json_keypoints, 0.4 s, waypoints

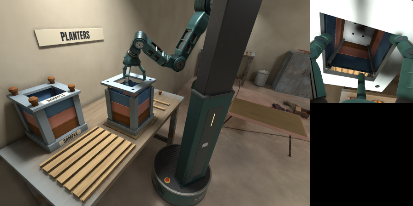R 133 407 1067, 0 -1 -100, -93 -37 0, 130, tips 0 -74 153, 62 36 154, -64 37 155. Base. Camera -678 645 1398, 78 -38 -50, -41 -91 6
{"arm": {"points": [132.4, 407.9, 1187.0, 202.2, 434.9, 1066.9, 63.1, 379.5, 1067.1], "thumb": [0.0, -74.2, 153.4], "index": [62.0, 35.8, 154.2], "middle": [-63.8, 36.9, 154.6]}, "base": [0.0, 0.0, 0.000]}

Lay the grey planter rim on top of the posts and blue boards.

{"arm": {"points": [132.2, 404.6, 1186.8, 210.2, 435.9, 1066.9, 54.3, 373.8, 1066.6], "thumb": [0.0, -91.0, 148.0], "index": [104.0, 59.8, 127.4], "middle": [-103.8, 59.9, 127.6]}}
